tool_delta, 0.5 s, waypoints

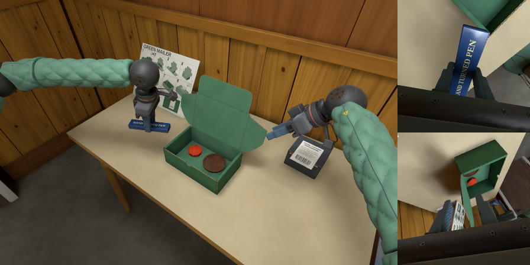R 222 493 516, -63 73 28, -60 -22 -77, 44. L -189 546 621, -10 100 3, -19 1 -98, 35. Base. Camera 697, -2 69 73, 100 2 0

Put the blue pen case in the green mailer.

R501500499500500500500 L634540496504500549495 B500500500
